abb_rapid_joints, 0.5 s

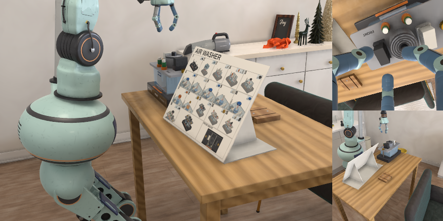R joints -32 -2 107 -5 67 -6, 330 195 321, 0 0 -100, 78 63 0, 44, tips 0 -30 146, 26 15 147, -26 15 147. Torso joints 259. Base. Camera -118 -1255 496, 28 90 -34, 95 -31 -4
MoveAbsJ [-31.7,-1.7,107.2,-5.0,67.0,-5.6], vmax, fine, tool0;
g_MoveTo 43.6;
Set_thumb [0.0,-29.6,146.3];
Set_index [25.6,15.1,146.6];
Set_middle [-25.9,15.2,146.8];
Set_torso [259.4];
Set_base [0.0,0.0,0.0];

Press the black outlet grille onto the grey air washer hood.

Stop;
